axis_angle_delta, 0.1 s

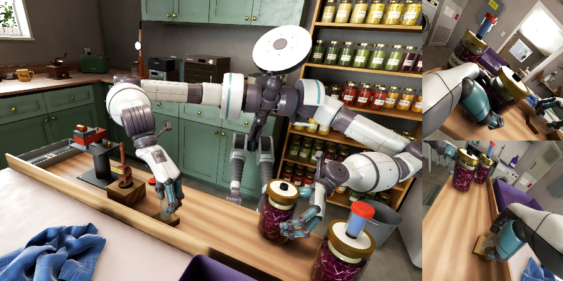R 713 -369 87, 1 2 -100, 72 69 2, 46, tips 21 25 153, 30 91 154, 6 91 155. L 712 -34 84, 14 -94 -33, -99 -15 2, 91, tips 21 -2 153, 29 -114 155, 5 -114 154. Camera 1233 -229 532, -91 -4 -41, -7 100 7

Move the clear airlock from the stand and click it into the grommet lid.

right position: 0.0 0.0 -0.5; rotation: -0.49 -0.86 0.15 0.1; gripper: 4.6; thumb: 0.0 0.0 0.0; index: 0.0 0.0 0.0; middle: 0.0 0.0 0.0
left position: 0.0 0.0 -0.5; rotation: 0.30 0.94 0.16 0.3; gripper: 9.4; thumb: -0.1 0.2 0.0; index: 0.0 -0.3 0.0; middle: 0.0 -0.3 0.0
